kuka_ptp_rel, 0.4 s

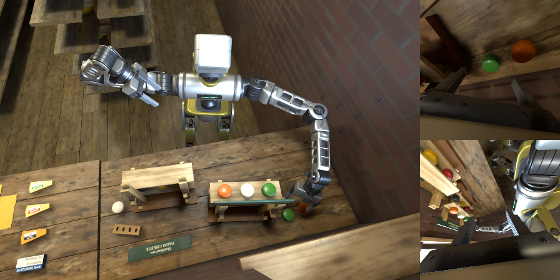R joints 154 71 -94 110 -24 99 155, 225 -207 482, 2 60 -80, -100 0 -3, 69. L joints 94 66 -104 73 -77 58 -21, 554 440 113, 39 -17 -91, 41 91 0, 101. Torso joints 406. Base. Camera 713 -15 1119, -43 3 -90, -2 100 4

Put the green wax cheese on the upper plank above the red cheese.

L: PTP_REL {A1 -4.94, A2 -3.91, A3 -0.27, A4 -4.60, A5 0.49, A6 -5.11, A7 0.45}
